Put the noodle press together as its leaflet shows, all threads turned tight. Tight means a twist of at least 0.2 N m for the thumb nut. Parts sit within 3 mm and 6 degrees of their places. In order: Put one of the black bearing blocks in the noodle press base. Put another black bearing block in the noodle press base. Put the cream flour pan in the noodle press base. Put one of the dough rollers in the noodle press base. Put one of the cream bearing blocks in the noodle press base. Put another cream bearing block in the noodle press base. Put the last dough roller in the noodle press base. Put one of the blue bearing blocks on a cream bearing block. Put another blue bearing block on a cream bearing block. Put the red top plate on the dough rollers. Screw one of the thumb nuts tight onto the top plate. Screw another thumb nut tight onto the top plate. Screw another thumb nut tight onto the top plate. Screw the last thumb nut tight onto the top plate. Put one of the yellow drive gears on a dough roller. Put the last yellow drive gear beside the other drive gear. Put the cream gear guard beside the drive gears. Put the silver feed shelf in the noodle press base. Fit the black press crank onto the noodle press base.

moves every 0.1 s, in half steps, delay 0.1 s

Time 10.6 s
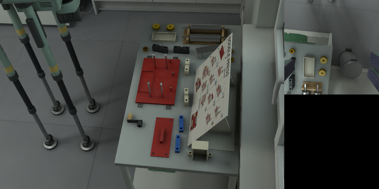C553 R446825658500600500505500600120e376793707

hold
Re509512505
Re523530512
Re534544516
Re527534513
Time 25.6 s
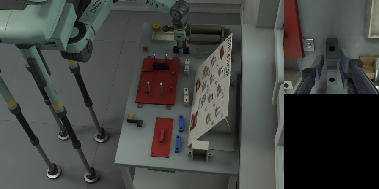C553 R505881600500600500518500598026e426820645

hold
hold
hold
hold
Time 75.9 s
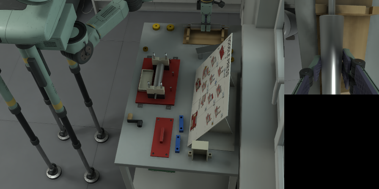C553 R537876632497599485485485402035e450822630

R500488500
hold
hold
R488484484501508498500
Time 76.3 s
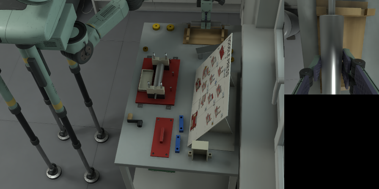C553 R537873632497599485485485402035e450822630

R476472469501518498500
R463468455503526499500
R453470440503534499500
R449472436501536498500
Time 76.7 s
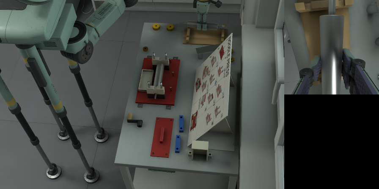C553 R530868622497599488467487406035e443819635

R450472434500538500500
R450472436502538501500e480494512
R450472434502538501500
R450472434500536500500
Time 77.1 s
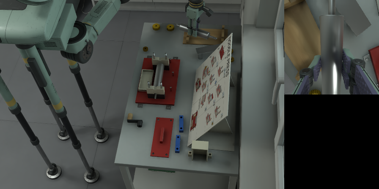C553 R519863608494599491442489419035e437817638

R450470434500538500500e483460502
R450472436501538503500e485456499
R450472434499536502500e492472498
R450474434499538502500
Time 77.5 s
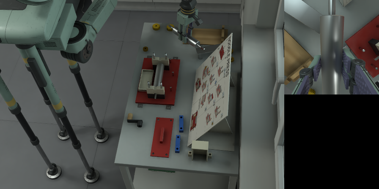C553 R508857593492599494422490438035e434810639

R450474434499538502500
R450472432499538502500
R450470434501538503500
R450472434501538503500
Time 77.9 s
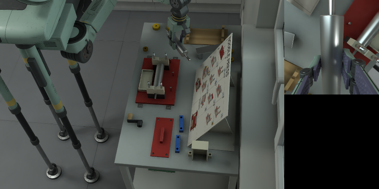C553 R499853581490599496409489459035e434808638

R450476434499538502500
R451482435498536504500
R451488435498536504500
R450498434498536504500
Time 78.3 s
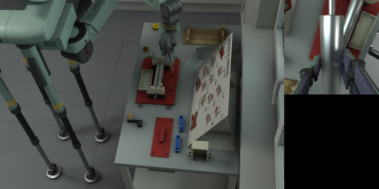C553 R486848565488599500401488490035e438805634

R454512438500534504500
R461530447498530504500e519490483
R471546461498522504500e509486487
R482550479498512504500e507502495
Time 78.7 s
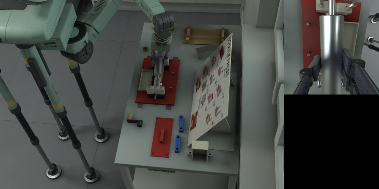C553 R477855554486599503402485512035e443804631

R492546489499506502500
R498528495
hold
hold
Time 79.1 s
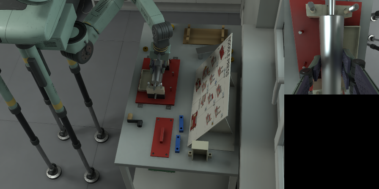C553 R476862552485599503402484515035e444806631

hold
R500500500
R498504499
R498508499
R500508500
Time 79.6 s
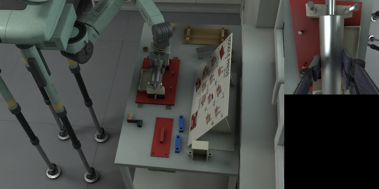C553 R476863552485599503402485515035e444807631

R500510500
R500512500
R500512500
R500510500
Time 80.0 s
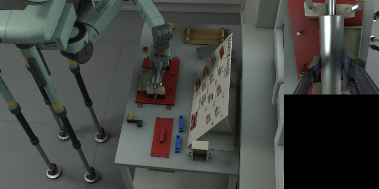C553 R476866552485599503402485515035e445808631

R500506500
hold
hold
R500500500500500500513
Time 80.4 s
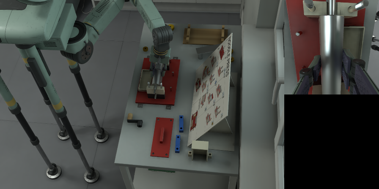C553 R476867552485599503402485515035e445809631

hold
hold
hold
hold
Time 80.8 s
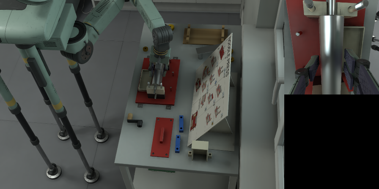C553 R476867552485599502402485515048e445809631

hold
R499486502
R500462500
R500442496500498500500
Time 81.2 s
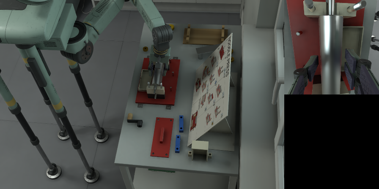C553 R476863552485599502402485515048e444807631

R501432489501494498500
R507446470504484497508
R513474439504466497500
R518500412505452496514e552478437
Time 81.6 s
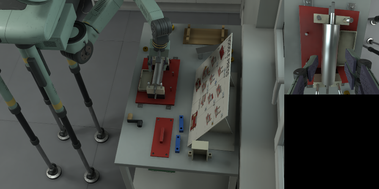C553 R478853545486599502401486501054e447799625

R523510399506444494500e564488424
R522520396507442492507e568506421
R523528394505442491500e566518420
R522536396504444493508
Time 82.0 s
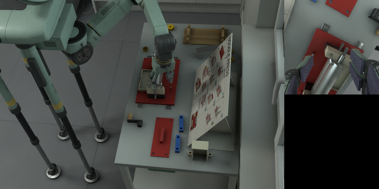C553 R482856525490599502407491464068e458798612

R521540398504444493500e550514416
R521542400502444492507e549528415
R522544396499442493500e542524411
R523544399501444494507
